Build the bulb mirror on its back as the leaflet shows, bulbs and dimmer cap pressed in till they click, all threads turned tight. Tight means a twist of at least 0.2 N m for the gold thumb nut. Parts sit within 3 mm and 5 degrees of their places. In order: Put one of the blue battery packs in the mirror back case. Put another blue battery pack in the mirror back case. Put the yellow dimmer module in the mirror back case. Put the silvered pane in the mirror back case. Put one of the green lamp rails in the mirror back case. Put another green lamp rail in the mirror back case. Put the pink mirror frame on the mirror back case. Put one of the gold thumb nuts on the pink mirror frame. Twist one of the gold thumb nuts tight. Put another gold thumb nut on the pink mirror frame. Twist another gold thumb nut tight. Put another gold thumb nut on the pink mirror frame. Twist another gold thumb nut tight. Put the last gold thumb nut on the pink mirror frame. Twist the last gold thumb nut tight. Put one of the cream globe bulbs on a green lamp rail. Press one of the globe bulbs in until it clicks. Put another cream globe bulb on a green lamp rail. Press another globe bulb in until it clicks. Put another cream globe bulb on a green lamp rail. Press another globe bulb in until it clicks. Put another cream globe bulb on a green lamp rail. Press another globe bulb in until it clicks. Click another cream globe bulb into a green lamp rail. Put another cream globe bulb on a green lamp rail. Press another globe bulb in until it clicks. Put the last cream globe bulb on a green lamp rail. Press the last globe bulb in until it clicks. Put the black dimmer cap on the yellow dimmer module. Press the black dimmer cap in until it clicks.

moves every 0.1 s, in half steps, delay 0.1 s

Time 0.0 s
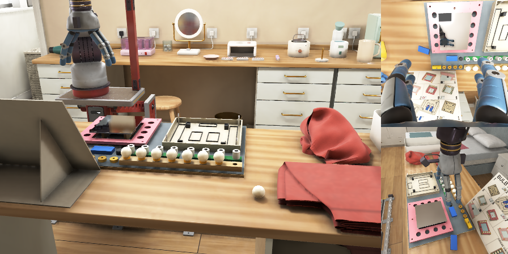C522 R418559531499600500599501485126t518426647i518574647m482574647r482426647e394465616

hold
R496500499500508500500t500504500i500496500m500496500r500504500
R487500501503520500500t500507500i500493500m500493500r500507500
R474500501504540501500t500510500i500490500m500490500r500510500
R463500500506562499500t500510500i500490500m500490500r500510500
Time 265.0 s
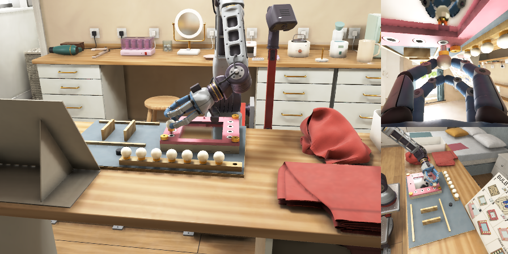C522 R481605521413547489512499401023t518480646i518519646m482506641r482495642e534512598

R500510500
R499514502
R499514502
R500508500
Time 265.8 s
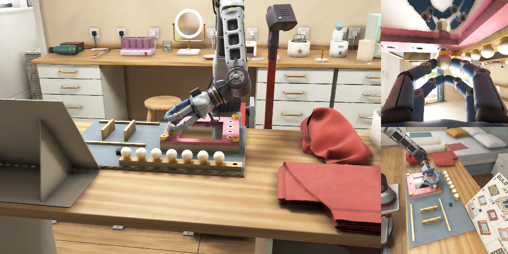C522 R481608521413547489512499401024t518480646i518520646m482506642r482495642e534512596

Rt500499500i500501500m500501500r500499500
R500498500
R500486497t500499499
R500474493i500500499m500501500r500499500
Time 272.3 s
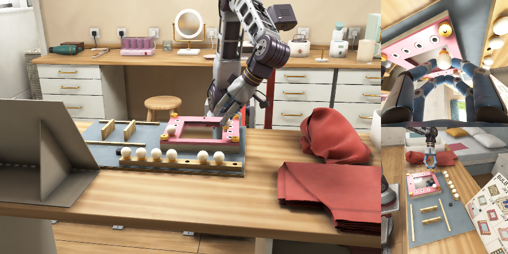C522 R524601516449582526453498412024t518480646i518520646m482506642r482495642e539514586

R505516504
hold
R500502500
hold
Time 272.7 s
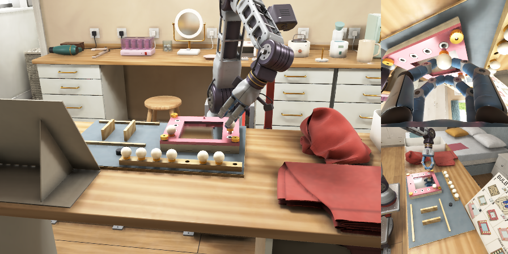C522 R526604518450582526452499412024t518480646i518520646m482506642r482495642e540514586

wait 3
R501504498
R501506498
R500506500
R500506500
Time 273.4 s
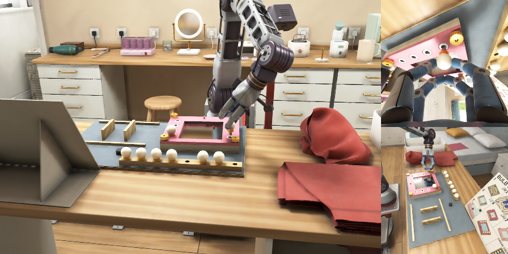C522 R526605518450582527452499412024t518480646i518520646m482506642r482495642e540515586

R500510500
R500512500
R500512500
R500512500
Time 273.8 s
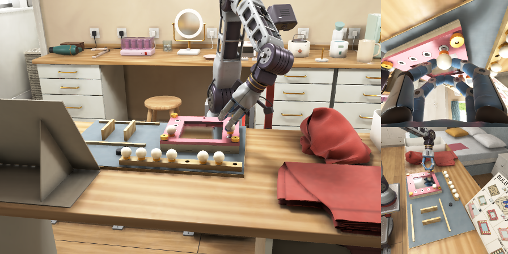C522 R526607518450582527452499412024t518480646i518520646m482506642r482495642e540515585

R500508500
hold
hold
R500504500t500514495i500480493m500492497r500508497
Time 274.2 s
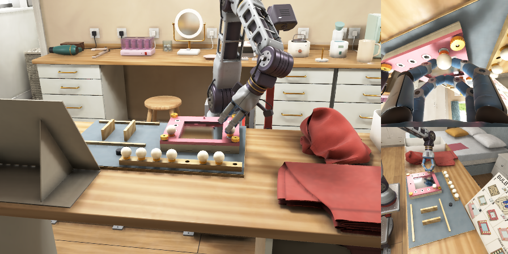C522 R526609518450582526452499412024t518480646i518520646m482506642r482495642e540515584

R500508500t500505499i500493498m500497499r500503499
R500504500t500499500i500501500m500501500r500499500
R500498500
R498486499
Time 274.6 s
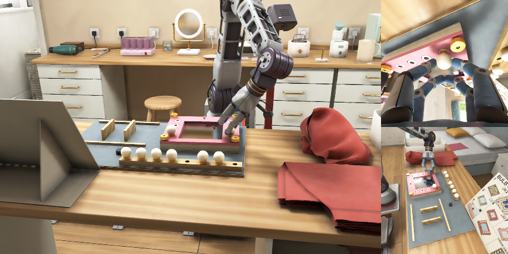C522 R526609518450582527452499412028t518478647i518522647m482507642r482493642e540515584

R496476495t500499500i500500499m500501500r500499500
R492474484t500497500i500502500m500503500r500497500
R486478475t500493500i500506500m500511502r500489502
R483488473i500507500m500516503r500484503
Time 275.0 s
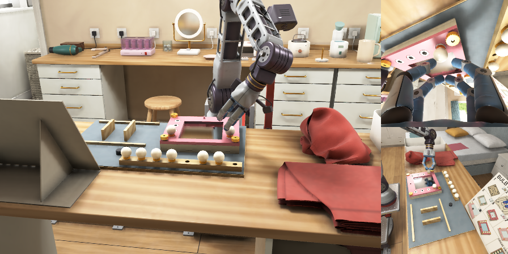C522 R524604515450582526452499412032t518475647i518523646m482511642r482490643e539515584

R488500476i500505500m500515503r500484503
R493510485t500499500i500502500m500511503r500489503
R496514495r500493502
R498518499t501502500m500504501
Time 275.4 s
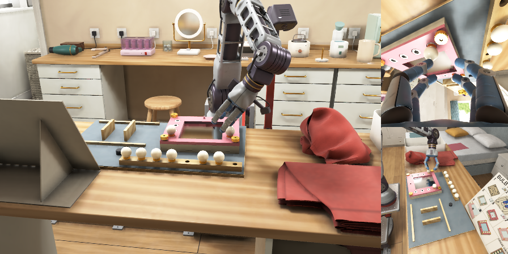C522 R523605512450582527452500412041t517470647i518528646m482525646r482475646e539516581

R500520500r500498500
R498520499
R498520499t502505500
R498520499
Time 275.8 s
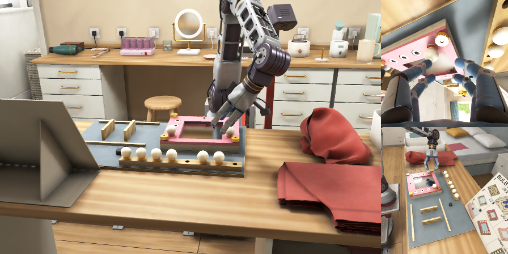C522 R523606512451583528453501412044t516468647i518528646m482528647r482472647e539516580

Rt503508500
hold
Rt503510499
Rt503511499
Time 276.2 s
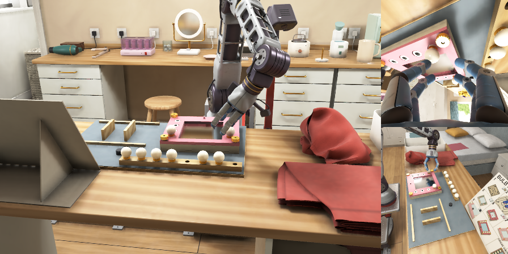C522 R523607512451583528453502412045t517467647i518528646m482528647r482472647e539516580

R498510496t504512498
R498498496t504513498
R497486493t504514498
R495478486495502504500t502515498
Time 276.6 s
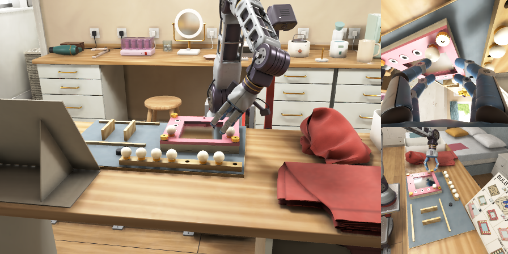C522 R522605512451582528453501412043t520469647i518528646m482528647r482472647e539516581

R489476475496506502500t501514497
R470484453498510503500t499501499
R450490429499514502500t498493501
R436502414500516500500t498491502
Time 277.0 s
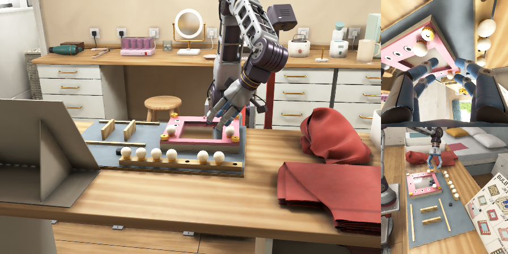C522 R518601504451582529448499414032t520480645i518528646m482528647r482472647e539517577

R433512412500518500500
R445524429499514502500
R462530450499508502500
R480526473499504502500
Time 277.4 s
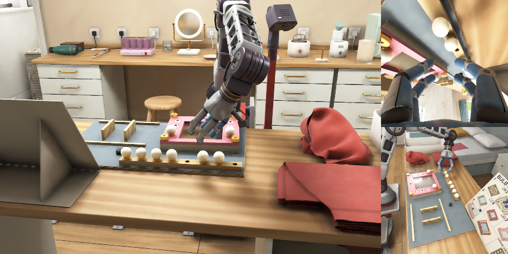C522 R505605488455582535439500421039t519473647i518528646m482528647r482472647e534526559

R494520491
R500510500
R500506500
hold
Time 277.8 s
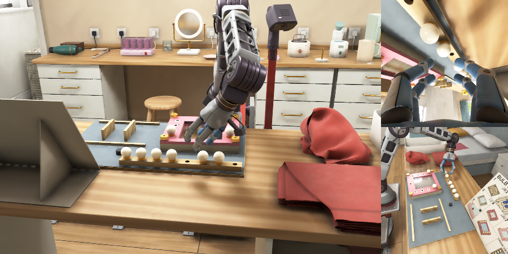C522 R504608486455582535438499422039t519473647i518528646m482528647r482472647e533529555

hold
hold
R500516500
R500532500
R500536500
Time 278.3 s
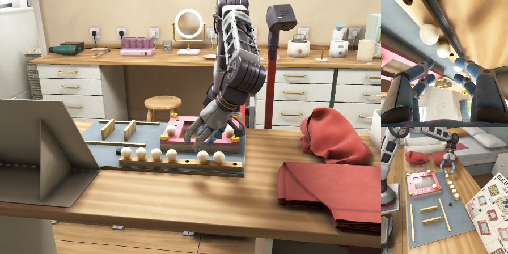C522 R504610486455582535438499422039t519473647i518528646m482528647r482472647e533529554

R502528501
R500516500
hold
R500500500
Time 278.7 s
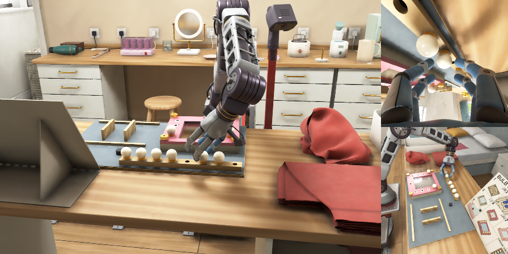C522 R504616486455582535438499422039t519473647i518528646m482528647r482472647e533530553

hold
Rt500502500i500499500m500498500r500502500
R500502500t500506500i500495500m500495500r500505500
Rt500509500i500492500m500492500r500508500
R500502500t500506500i500489500m500489500r500510500
Rt500506500i500495500m500495500r500505500
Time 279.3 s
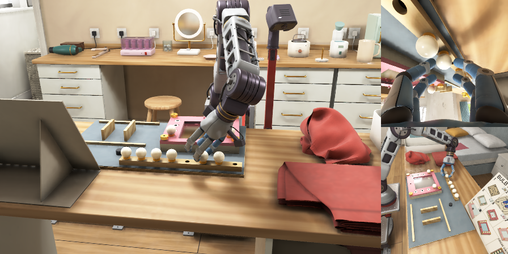C522 R504616486455582535438499422028t519479647i518523647m482523647r482478647e533530553

Rt500500499i500501500m500495500r500505500
Rt500506498i500493498m500496498r500504498
Rt500512496i500483494m500487495r500513495
Rt500518493i500474489m500479490r500521490
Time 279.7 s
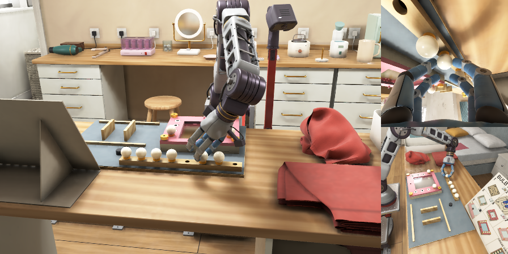C522 R504616486455582535438499422027t519479647i518523647m482517646r482483646e533530553

Rt500519492i500474488m500481491r500519491
R500498500t500519492i500473489m500487494r500513494
R500480500m500489495
R502456504500502500500
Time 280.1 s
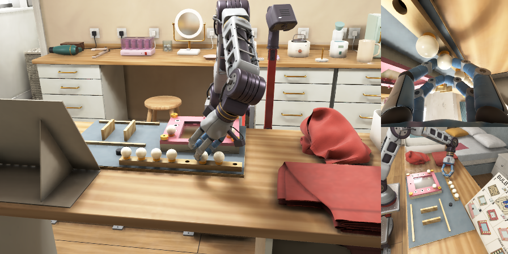C522 R504615486455582535438499422023t519481646i518521646m482506641r482494641e533530553

R514442525500508500500
R527440552500514500500
R541444579500522500500
R555454599500528500500
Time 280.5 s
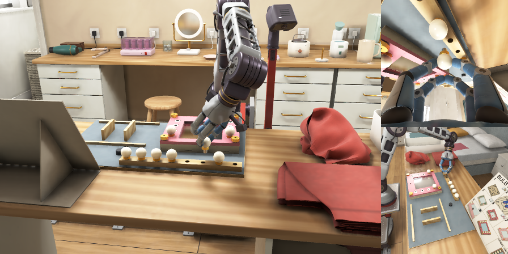C522 R508603493458582538432499427023t519481646i518521646m482506642r482495642e534524563

R560466608502530501500t500518493i500474490m500490496r500510496
R559476609503532500500
R558488608501532498500
R553500600501530498500i500475490m500491496r500509496
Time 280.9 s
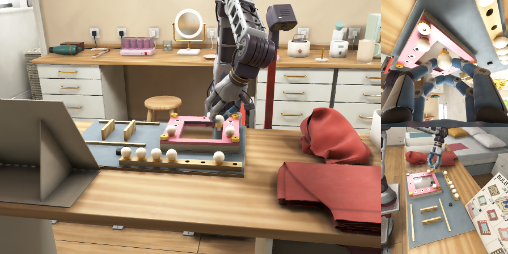C522 R521597516467582546418498443023t519481646i518521647m482506642r482494642e536516580

R541520574503522500500t500517494i500476491m500492496r500508496
R524536542503514500500t500516494i500478491m500493496r500507496
R510536517t500515495m500494497r500506497
R504528505t500514495i500479493m500495498r500505498
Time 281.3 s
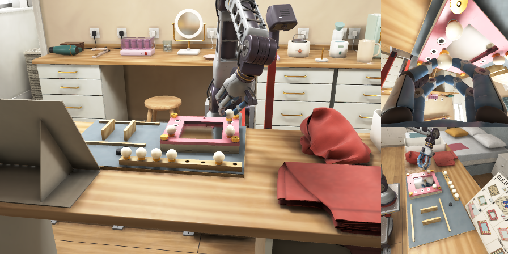C522 R529601530473582551411499455024t519481647i518521647m482506642r482494642e536514586

R500516500i500480493r500504498
R500508500t499514495i500481493m500496498
Rt499513495i500482493m500497498r500503498
Rt500512496m500497499r500503499
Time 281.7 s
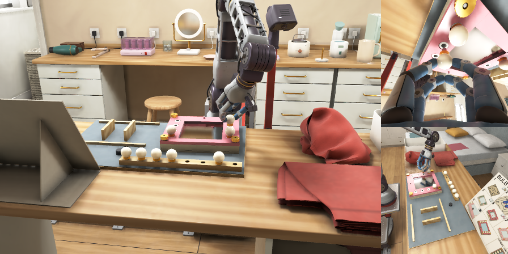C522 R529604530474582551411499455024t519481647i518521647m482506642r482494642e536515585

Ri500483494m500498499r500502499
Ri500482494m500497499r500503499
hold
hold
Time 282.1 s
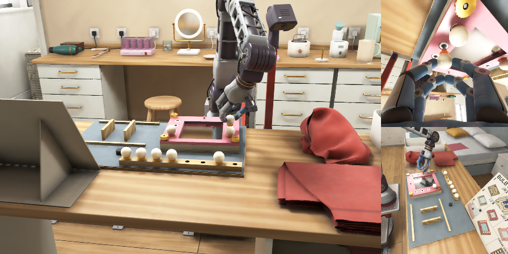C522 R529604530474582551411499455024t519481647i518521647m482507643r482494643e536515585

R500504500
R500506500498500499500
R500506500
R500506500
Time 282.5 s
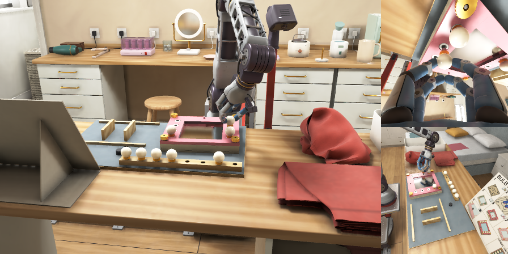C522 R529605530474582551411499455024t519481647i518521647m482507643r482494643e536515585

R500510500
R500510500i500483494m500498499r500502499
R500512500
R500514500
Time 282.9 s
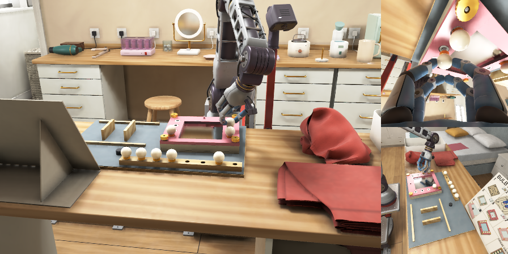C522 R529607530474582550411499455024t519481647i518521647m482507643r482493643e536515584

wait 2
R500500500
hold
Rt500509497i500487496
R500504500t500503499i500495499m500499500r500501500
R500506500t500499500i500501500m500501500r500499500
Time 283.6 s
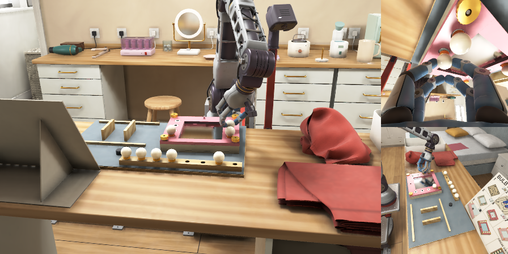C522 R529609530474582550411499455024t519480647i518521647m482507643r482493643e537515583

hold
R500498500t500499500i500501500m500501500r500499500
R498486499m500501500r500499500
R492476497t500497500i500503500m500503500r500497500
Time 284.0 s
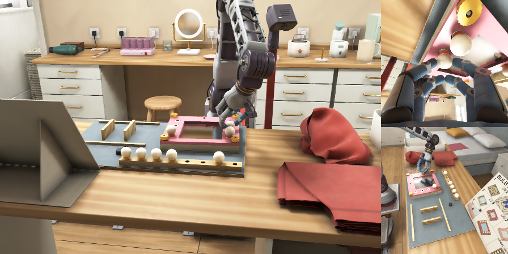C522 R529609530474582550411499455028t519479647i518523647m482508643r482492643e537515584

R483474493t500494500i500506500m500511502r500489502
R474480488t500493500i500507500m500516503r500484503
R472490487t500496499i500505499m500515503r500484503
R475500487i500501499m500511502r500489502
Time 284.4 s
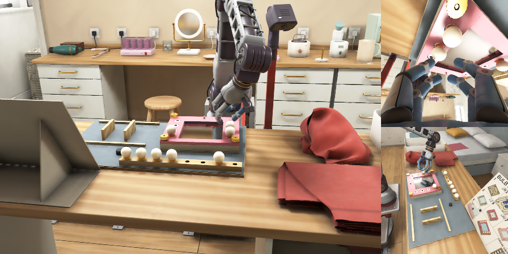C522 R525604529474582550411499455038t519473647i518527647m482516644r482484644e536515584

R486508492r500494501
R495514496
R498518499m500502500
R498520499r500499500
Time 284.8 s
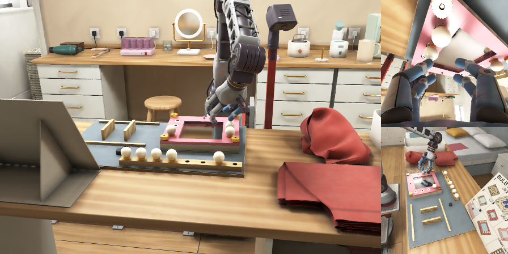C522 R522605527475582551411500455042t518470646i518529646m482527646r482473646e535515582

R500520500
R499522502t502504501
R497520500t502505501
Rt502506501
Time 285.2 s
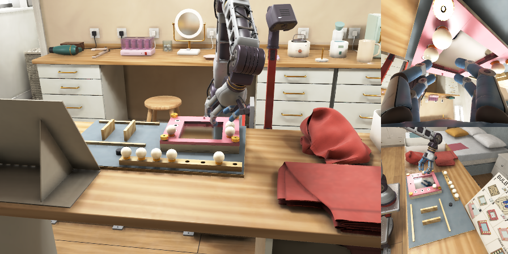C522 R522606527476583551411502455044t516468646i518529646m482528646r482473646e535515582

Rt503508500
Rt503510500
hold
R497514500t504512499
R497502500
R497488498t504513498
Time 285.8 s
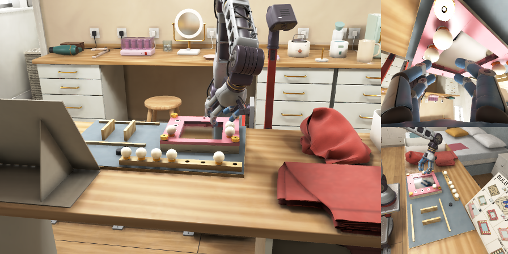C522 R522606527477583551411503455045t516468647i518529646m482528646r482472646e534516582

R498480486t504513497
R497478470499500504500
R493482441500498503500t500498500
R489486413500494503500t498493501
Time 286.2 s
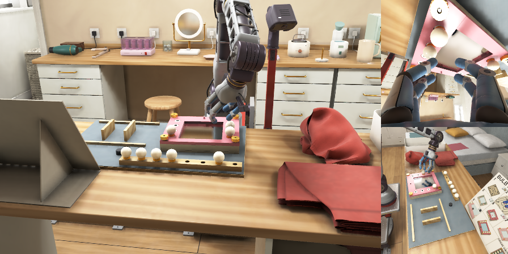C522 R521602523475582551411500455032t521480645i518529646m482528646r482472646e535517578

R486494396500494503500t498492501
R485502391499494502500t498495501
R485512388499492502500
R484518395500492500500
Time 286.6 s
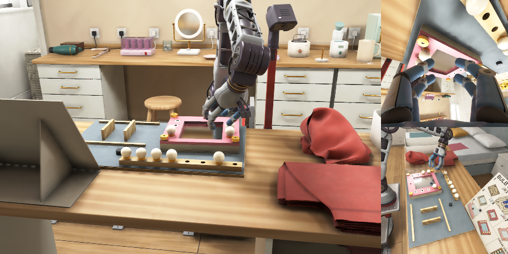C522 R519601503472582550413499452040t519473646i518529646m482528646r482472646e535523564

R487526419
R491530447499496502500
R497526473
R499518492
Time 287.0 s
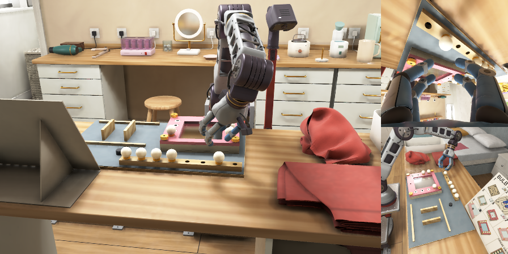C522 R516606485469582549415499448040t518472647i518529646m482528646r482472646e534535547

R500510500498500499500
R500506500
hold
hold
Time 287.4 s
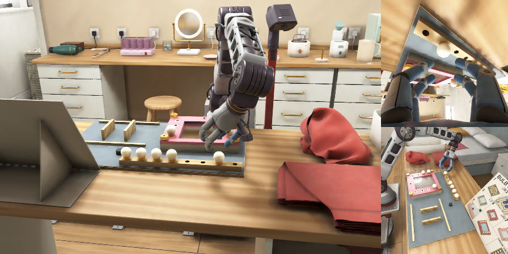C522 R516609484470582548415499448040t518472647i518529646m482528646r482472646e534535547

hold
R500516500
R500532500
R500536500
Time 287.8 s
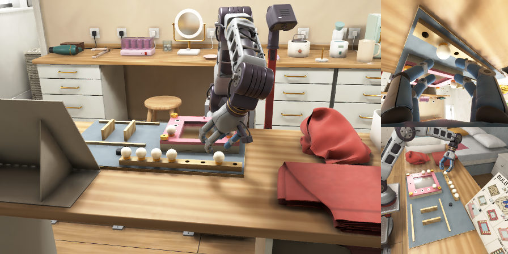C522 R516612484470582548415499448040t518472647i518529646m482528646r482472646e534535546

R502528501
R502516501
hold
hold
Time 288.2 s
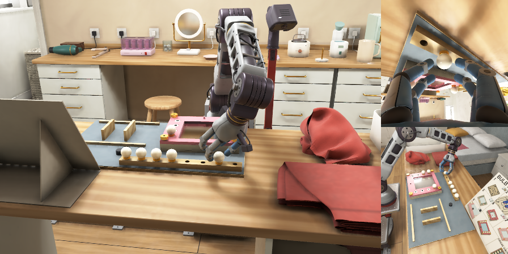C522 R516616485470582548415499448040t518472647i518529646m482528646r482472646e534536545

R500502500t500502500i500499500m500499500r500501500
Rt500505500i500495500m500496500r500505500
Rt500509500i500492500m500492500r500508500
Ri500489500m500489500r500511500
Rt500505500i500495500m500496500r500504500
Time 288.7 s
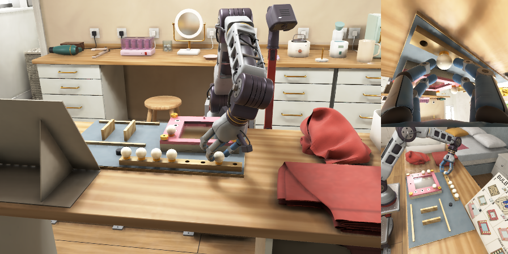C522 R516616485470582548415499448029t518478647i518524646m482523646r482478646e534536545

Rt500500499i500501500m500496500r500504500
Rt500504498i500495498m500497499r500503499
Rt500511497i500484495m500487496r500513496
Rt500517494i500475490m500479491r500521491
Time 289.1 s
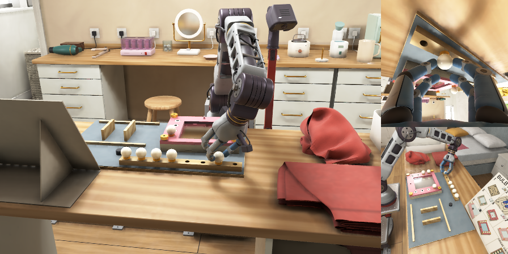C522 R516616485470582548415499448026t518480646i518522646m482516645r482485645e534536545

R500498500t500518493i500473489m500480490r500521490
R500480500t500519492i500473489m500486493r500514493
R500458503m500489495r500511495
R506444526500502500500
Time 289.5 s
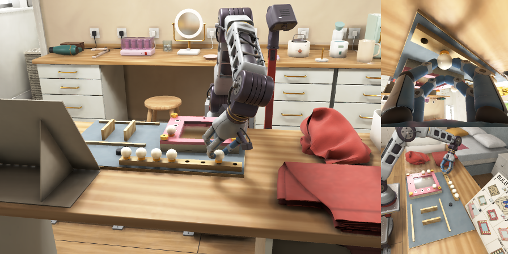C522 R516613485470582548415499448023t518481646i518520646m482506641r482495641e534536546

R513438557
R521440587500504500500
R526450608500506500500
R528460619500506500500
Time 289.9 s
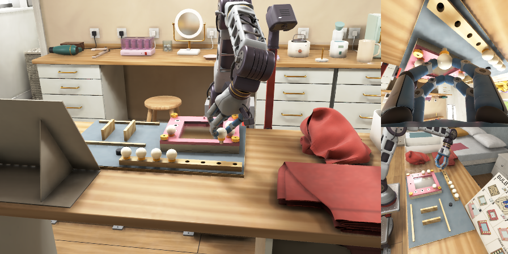C522 R520599502471582549413499450023t518481646i518520646m482506642r482495642e535524563

R530470623501506498500t500518493i500475490m500490496r500510495
R529478624503506500500
R530484623503506500500
R528496611500506500500
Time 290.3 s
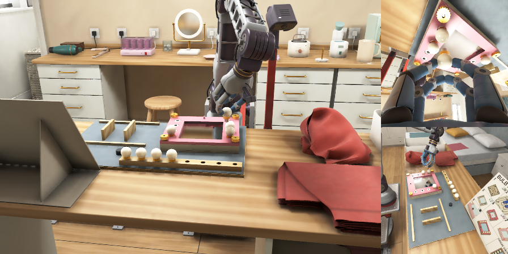C522 R526594525472582550412499453023t518482646i518521646m482506642r482495642e536516581

R522510592500506500500t500516494i500476491m500491496r500508496
R515534558i500477491m500492496
R506550526t500515495m500493497r500507497
R501544506i500478492
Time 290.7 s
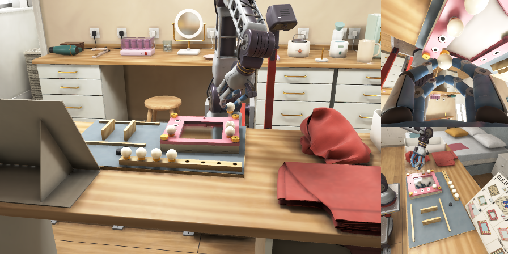C522 R530600542474582550411499455023t518481647i518521646m482506642r482494642e536512597

R500528500m500494497r500506497
R500516500t500514495i500480493m500495498r500506498
R500508500t500512495i500481493m500496498r500504498
Rt500511496i500482494m500497499r500503499
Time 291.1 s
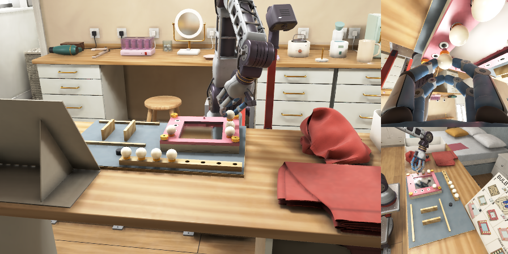C522 R530604542474582551410499456023t518482647i518521647m482506642r482494643e536512595

Ri500483494m500498499r500502499
Rt500511496m500499499
Rt500510496i500484495r500502499
hold
Rt500511496
Rt500512496i500482494m500496499r500504499
Rt500513495i500481493m500495498r500505498
hold
R501504498r500504498
R501506498501500498500
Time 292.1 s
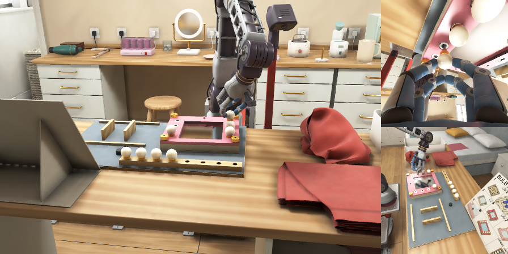C522 R530605542474582551410499456024t518481647i518521647m482507642r482494643e536512595

R501506498t500512496i500482494m500497499r500503499
R500506500
R500508500
R500510500
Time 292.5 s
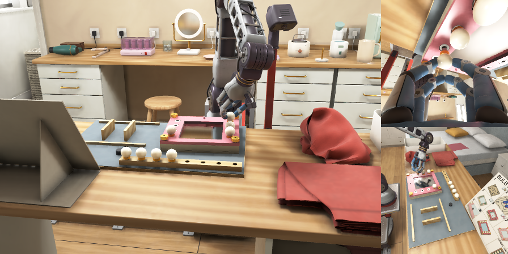C522 R530606542474582551410500456024t518481647i518521647m482507643r482494643e536512594

R500512500t500511496i500483495m500497499r500502499
R500514500i500484495m500498499
Rt500510496r500501499
Rm500499499
